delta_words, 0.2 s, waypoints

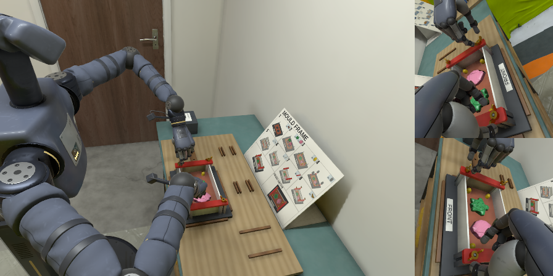R -13 725 569, 0 100 0, 27 0 96, 19, tips 16 23 124, 15 70 125, 6 44 75, -10 40 66, -21 39 59. L -62 727 779, 0 100 0, -40 0 91, 18, tips 15 -23 124, 15 -70 125, 6 -43 75, -10 -40 66, -22 -39 60. Base. Camera 847, 4 62 79, 100 -7 0

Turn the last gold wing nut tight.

R up 20 cw 1 open 1t500500500i500500500m500500500r500500500l500500500 L up 20 cw 2 open 1t500500500i500500500m500500500r500500499l501501499 B500500500
